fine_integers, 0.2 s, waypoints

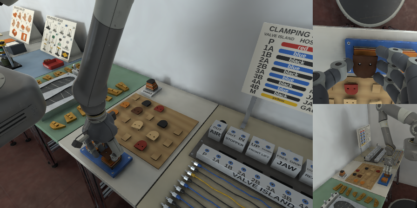R 290 -86 884, 5 0 -100, 18 98 0, 45, tips 0 -35 176, 30 29 178, 0 33 178, -30 30 178. Base. Camera -42 -445 1451, 72 35 -60, 44 -90 1
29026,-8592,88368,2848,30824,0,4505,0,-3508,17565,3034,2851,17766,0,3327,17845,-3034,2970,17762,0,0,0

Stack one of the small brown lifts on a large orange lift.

29026,-8592,87368,2774,30867,26,3013,0,-3287,17556,3034,3024,17776,0,2851,17749,-3034,2943,17765,22,0,-9
